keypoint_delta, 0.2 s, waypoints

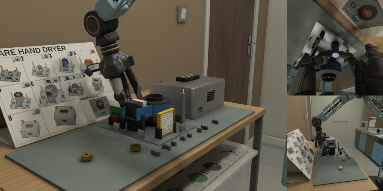R -58 266 978, 27 96 1, 10 -4 99, 18, tips 0 -21 174, 30 99 175, 0 21 177, -30 95 176. Camera 339, 0 24 97, 100 1 0

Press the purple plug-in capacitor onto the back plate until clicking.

R500502500501500514498501485t500535481i500500500m500447465r500500500
